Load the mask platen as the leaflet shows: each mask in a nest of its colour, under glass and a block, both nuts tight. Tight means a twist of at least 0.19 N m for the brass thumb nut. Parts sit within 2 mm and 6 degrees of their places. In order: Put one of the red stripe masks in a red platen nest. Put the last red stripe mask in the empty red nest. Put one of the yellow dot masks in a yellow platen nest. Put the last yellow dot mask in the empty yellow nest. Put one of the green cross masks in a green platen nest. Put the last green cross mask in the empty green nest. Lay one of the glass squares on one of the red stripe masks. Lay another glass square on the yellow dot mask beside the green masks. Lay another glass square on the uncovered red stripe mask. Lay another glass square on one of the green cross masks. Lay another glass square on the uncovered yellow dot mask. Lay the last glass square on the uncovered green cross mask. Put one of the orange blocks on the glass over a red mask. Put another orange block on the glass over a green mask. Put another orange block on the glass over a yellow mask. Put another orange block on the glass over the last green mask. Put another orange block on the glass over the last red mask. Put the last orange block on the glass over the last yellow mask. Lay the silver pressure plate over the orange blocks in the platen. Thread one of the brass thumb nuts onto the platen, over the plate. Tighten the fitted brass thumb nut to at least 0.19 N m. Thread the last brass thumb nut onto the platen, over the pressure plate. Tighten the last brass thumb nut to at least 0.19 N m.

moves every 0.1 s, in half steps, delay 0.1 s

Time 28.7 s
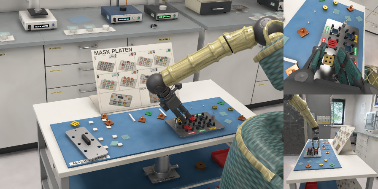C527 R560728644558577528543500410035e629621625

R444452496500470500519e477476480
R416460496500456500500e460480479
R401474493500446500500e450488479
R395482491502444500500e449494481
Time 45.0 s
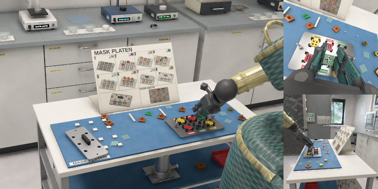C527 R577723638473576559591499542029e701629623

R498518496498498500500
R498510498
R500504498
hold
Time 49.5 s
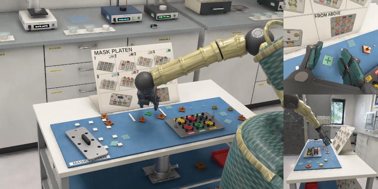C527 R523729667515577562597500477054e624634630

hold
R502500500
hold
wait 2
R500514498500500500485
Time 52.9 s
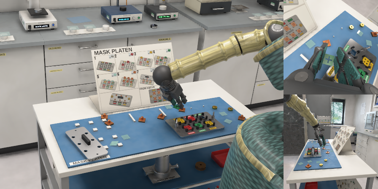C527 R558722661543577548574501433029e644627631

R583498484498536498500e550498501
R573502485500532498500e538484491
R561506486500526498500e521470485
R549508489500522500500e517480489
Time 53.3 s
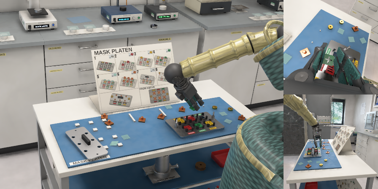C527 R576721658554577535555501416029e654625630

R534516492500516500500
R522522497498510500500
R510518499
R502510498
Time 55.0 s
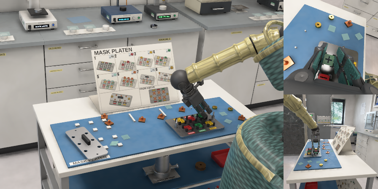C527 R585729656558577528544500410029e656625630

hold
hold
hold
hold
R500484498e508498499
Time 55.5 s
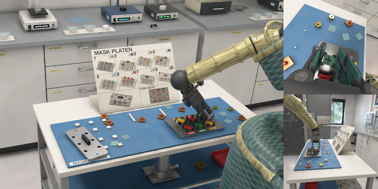C527 R585729656558577528544500410035e656625630

R496468500500498500500e510490495
R485466511500482500500e503484492
R470474524500466500519e497486492
R456486533502454500500e494492496
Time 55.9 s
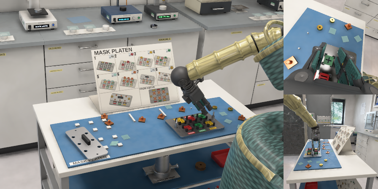C527 R584724657556577531548500413035e658623629

R451494539502446500500e496496498
R449498540500442500500e502500500
R449500540500442500500e508504501
R451502539502442500500e514504501
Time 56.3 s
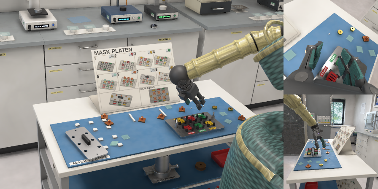C527 R572722666538577551581499441054e657622629

R450504537502442502500e518508503
R448506538502442502500e522512505
R448508538500442502500e527518508
R451512539500442500500e527518508
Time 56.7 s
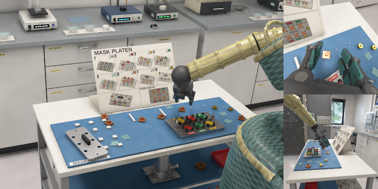C527 R562723673517577562597500474054e660624630

R452512537502444502500e527522508
R456512531502450502500e525524510
R464512525500458502500e523526510
R473514520500466502500
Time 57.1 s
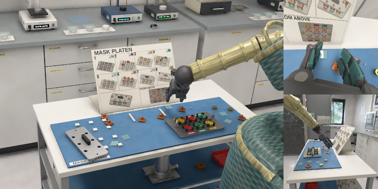C527 R551726682489576564598499517054e665629632

R481516515500474502500
R489512509500486502500
R494510502
R496506500500498500500
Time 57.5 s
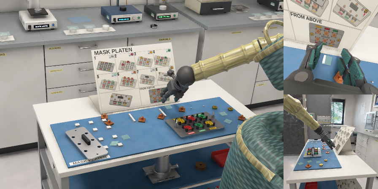C527 R547729685479577561595500532054e666631633

hold
hold
hold
R500514500500500500485
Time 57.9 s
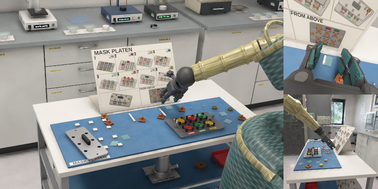C527 R547729685479577561594500533054e666632633

R502528500
R500528500
R500518500e496514506
R500510498e498510504
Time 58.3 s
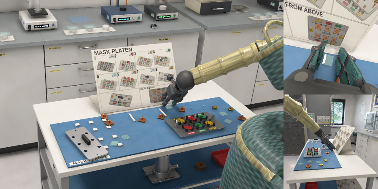C527 R547734685479577561594500533039e665633634

R500506498e498506502
R500504500e498504502
Re498500500
hold
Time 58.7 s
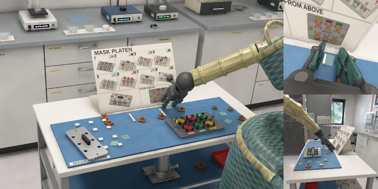C527 R547735685479577561594500533039e665635634

hold
hold
R500504500500500500481
hold
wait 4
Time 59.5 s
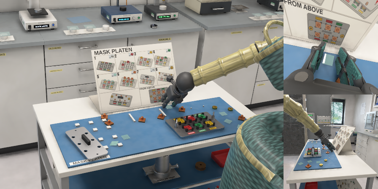C527 R547735685479576561594500533039e664634634

R498504500
hold
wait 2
R498488500
R502472494e512490495
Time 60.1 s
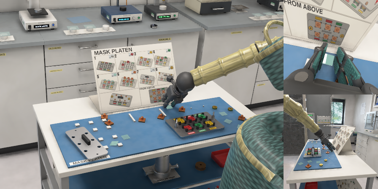C527 R547735685479577561594500533029e665634634

R514462475500498500500e529482490
R529462456500496500500e545478485
R540466439500494500500e555476480
R545472431500494500500e561478478
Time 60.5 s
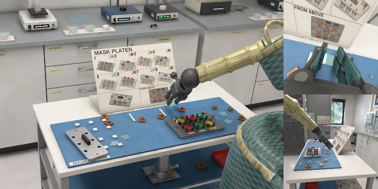C527 R551728678477576561594500535029e670631632

R549478427500494500500e563480478
R549484427498494498500e561488480
R544488433498494498500e555492482
R540494439498494500500e547496483
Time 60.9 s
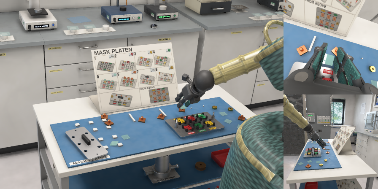C527 R562723663475576559592500539029e684627628

R533498448500496500500e539498487
R527504456500496500500e529500490
R520510469e520504495
R515514481e510508499
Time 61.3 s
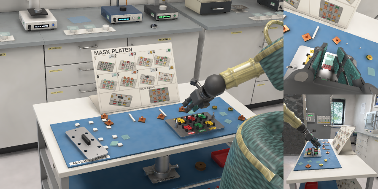C527 R569723652472576559590500543029e693627625

R507514489e504508504
R500510496e498506504
hold
hold
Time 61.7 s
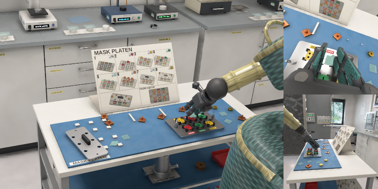C527 R570726651472576558590500543029e694628625

R500498500
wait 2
R500502500
R500506498
R500510498
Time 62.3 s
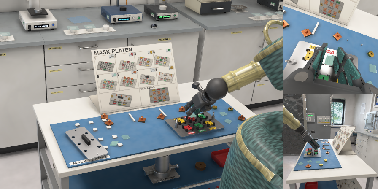C527 R571726651472576558590500543029e694628625

R498510500
R498510500
R500512498
R500510498
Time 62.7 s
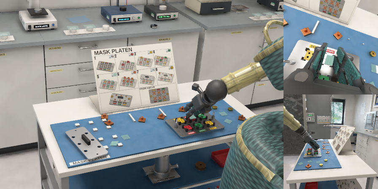C527 R570728651472576558590500543029e694629626

R500506500
R500502500500500500510
R500500500500500500506
hold
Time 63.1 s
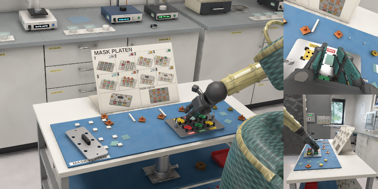C527 R570730651472576558590500543037e693630626

hold
hold
hold
R500482500
R504468502e517490489
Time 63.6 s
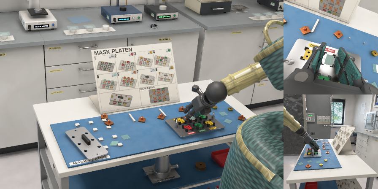C527 R570730651472576558590500543035e693630626

R529466514e545498481
R556474530500500500519e570508473
R575486543500502500500e586520470
R581496549e590530470
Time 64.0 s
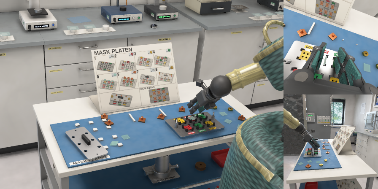C527 R577723654472576558590500543036e703629622

R584504550e590536468
R587506548500502500500e588540464
R581510543e574544467
R571512539500502498500e562538472
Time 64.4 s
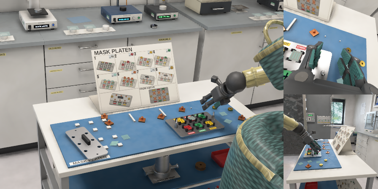C527 R595724665473577558591501542054e722637615

R556514532502502498500e547530477
R546514527e537528481
R533516520500502500500e525526488
R525516514
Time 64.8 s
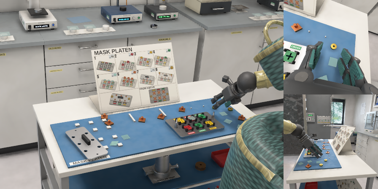C527 R608727673474576559591500541054e734644610

R513512507
R504506502
R500504498
hold
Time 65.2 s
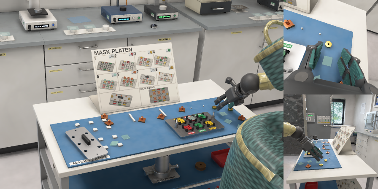C527 R612729675474577559592500540054e737647609

hold
hold
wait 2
R496498500
hold
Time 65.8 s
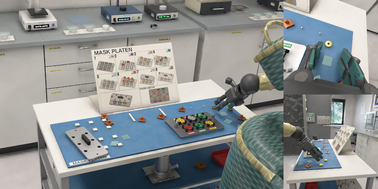C527 R612730675474577559592500540054e737647609

hold
hold
R502512498500500500485
R502524496500502498500
